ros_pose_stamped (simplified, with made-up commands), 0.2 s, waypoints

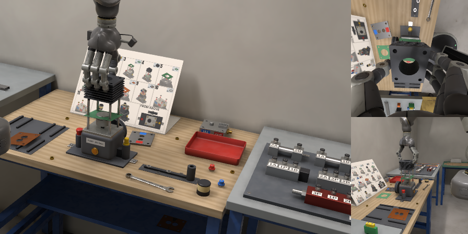R 538 -102 1059, 0 0 -100, -98 -19 0, 84, tips 0 -55 176, 30 52 178, 0 52 178, -30 51 178. Base. Camera -695 -1052 1596, 81 44 -39, 51 -86 9
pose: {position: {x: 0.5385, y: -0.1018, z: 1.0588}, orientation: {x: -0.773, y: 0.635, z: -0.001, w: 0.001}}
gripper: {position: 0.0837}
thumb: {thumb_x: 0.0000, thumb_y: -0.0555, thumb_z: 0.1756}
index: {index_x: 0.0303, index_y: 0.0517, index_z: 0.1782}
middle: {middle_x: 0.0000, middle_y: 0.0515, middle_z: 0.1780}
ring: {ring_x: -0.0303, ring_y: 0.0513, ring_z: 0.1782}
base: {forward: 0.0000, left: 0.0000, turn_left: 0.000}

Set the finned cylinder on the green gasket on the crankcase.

pose: {position: {x: 0.5377, y: -0.1021, z: 1.0551}, orientation: {x: -0.773, y: 0.635, z: -0.002, w: 0.001}}
gripper: {position: 0.0691}
thumb: {thumb_x: 0.0000, thumb_y: -0.0236, thumb_z: 0.1706}
index: {index_x: 0.0303, index_y: 0.0340, index_z: 0.1762}
middle: {middle_x: 0.0000, middle_y: 0.0339, middle_z: 0.1760}
ring: {ring_x: -0.0303, ring_y: 0.0327, ring_z: 0.1761}
